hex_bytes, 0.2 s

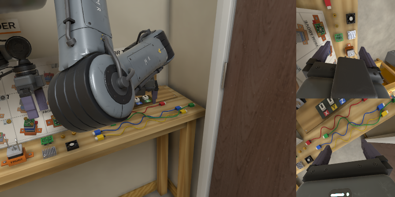R -40 341 687, -5 91 42, 99 0 11, 94. L -378 343 629, 16 97 -20, 17 -23 -96, 94. Base. Camera 479, -1 44 90, 100 2 0

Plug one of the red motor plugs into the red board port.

8D77E088E71E72F8EE6CF800800800800800800000800800800
